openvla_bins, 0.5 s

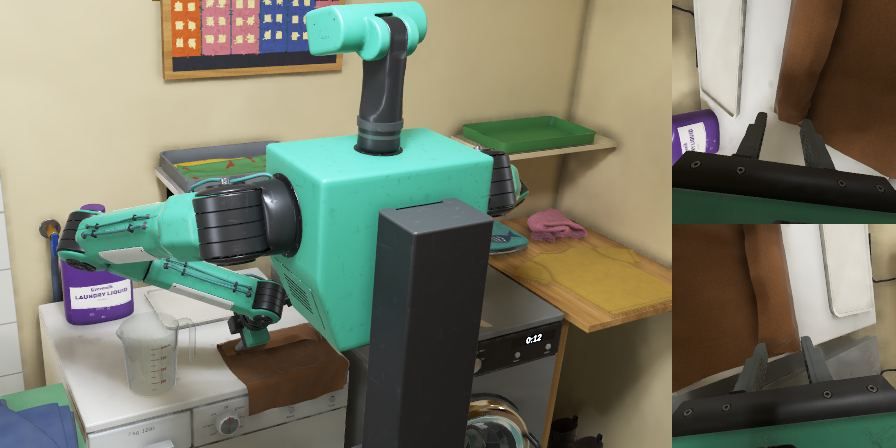R -36 225 1907, -60 48 63, -33 -87 36, 40. L -221 252 1814, -38 44 81, 32 89 -33, 40. Base. Camera 991, 5 -93 -38

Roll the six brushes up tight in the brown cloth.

110 114 129 87 149 92 125 132 111 140 78 140 102 125 128 128 128
